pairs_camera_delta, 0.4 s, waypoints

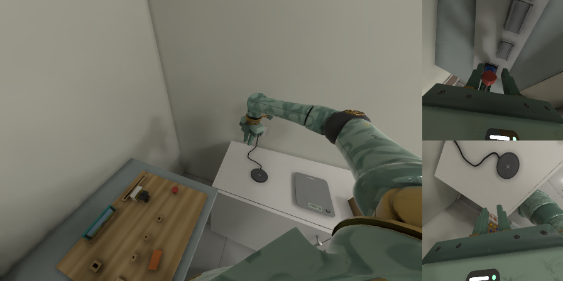R 185 3 713, -1 74 67, 49 59 -65, 20. L -624 575 234, -14 88 46, 99 11 9, 41. Base. Camera 1527, 0 -74 -67

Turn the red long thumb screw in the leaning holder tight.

R: position x=-1 y=+0 z=+0 | L: position x=-21 y=-9 z=-9 rotation rx=+0.0 ry=+0.2 rz=-0.3 grip=-1 | base forward=+0 left=+0 turn_left=+0.0
